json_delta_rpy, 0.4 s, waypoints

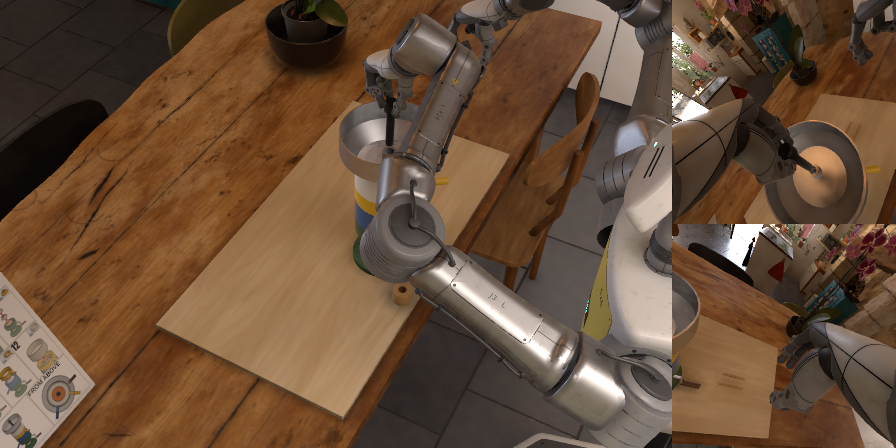R 424 -516 395, 1 -3 -100, 87 -50 3, 46, tips 13 19 134, 26 81 135, 6 82 135, -11 43 71. L 538 -289 425, 0 -2 -100, -71 71 -2, 20, tips 15 -30 134, 26 -66 136, 7 -66 135, -11 -47 60. Base. Camera 314 924 1396, 18 -67 -72, -97 -25 -1

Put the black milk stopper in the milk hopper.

{"right": {"position": {"x": 0.0, "y": 0.2, "z": 0.1}, "thumb": {"thumb_x": 0.0, "thumb_y": -0.3, "thumb_z": -0.2}, "index": {"index_x": 0.1, "index_y": 0.2, "index_z": -0.4}, "middle": {"middle_x": 0.0, "middle_y": 0.3, "middle_z": -0.3}, "ring": {"ring_x": 0.0, "ring_y": -0.2, "ring_z": -0.7}}, "left": {"position": {"x": -0.9, "y": 2.3, "z": -12.6}, "rotation": {"roll": 0.4, "pitch": 0.7, "yaw": 0.0}, "grip": 0.04, "thumb": {"thumb_x": -5.0, "thumb_y": -20.5, "thumb_z": -6.0}, "index": {"index_x": -2.1, "index_y": 11.0, "index_z": -3.2}, "middle": {"middle_x": -0.8, "middle_y": 9.6, "middle_z": -3.8}, "ring": {"ring_x": 0.0, "ring_y": 0.7, "ring_z": 0.1}}}
